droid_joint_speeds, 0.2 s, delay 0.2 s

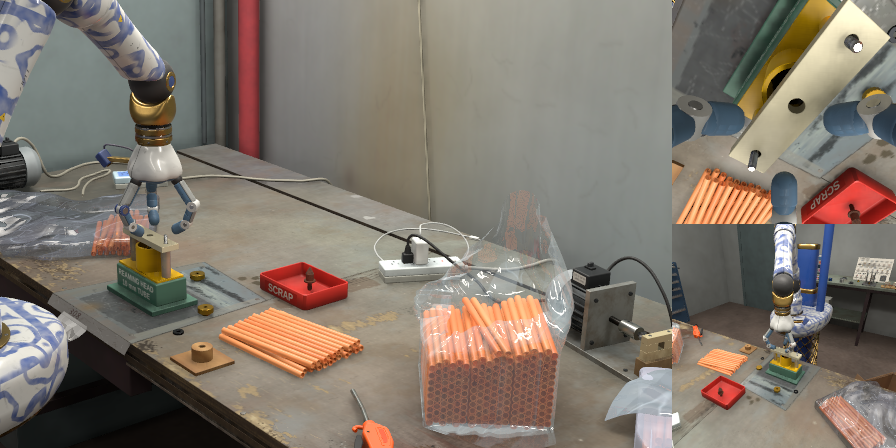R joints -15 29 12 101 -7 51 23, 486 185 129, 0 0 -100, 99 11 0, 53, tips 0 -35 136, 30 18 136, -30 17 136. Torso joints 480. Base. Camera -387 -1312 718, 61 72 -32, 77 -64 2

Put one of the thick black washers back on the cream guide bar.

[0.60, -0.25, 0.16, 0.51, -0.02, -0.27, -1.45, 0.62, 0.000, 0.000, 0.000, 0.000, 0.000, 0.000, 0.000, 0.000, 0.000, 0.000, 0.000, 0.000, 0.00]
